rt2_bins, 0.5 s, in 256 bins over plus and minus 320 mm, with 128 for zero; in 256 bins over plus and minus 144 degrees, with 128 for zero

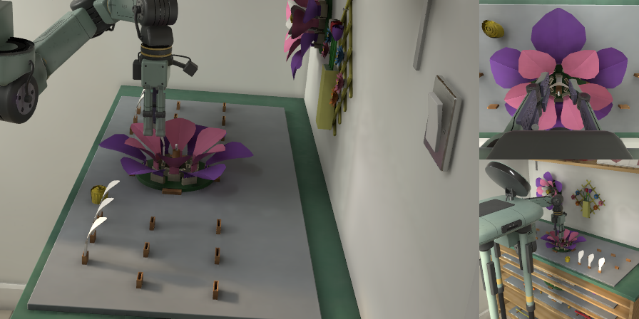R 544 5 129, 2 0 -100, 0 100 0, 35. Base. Camera 668 -1512 695, 4 92 -39, 100 -1 8

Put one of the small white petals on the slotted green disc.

0 128 128 121 128 128 128 181 128 128 128
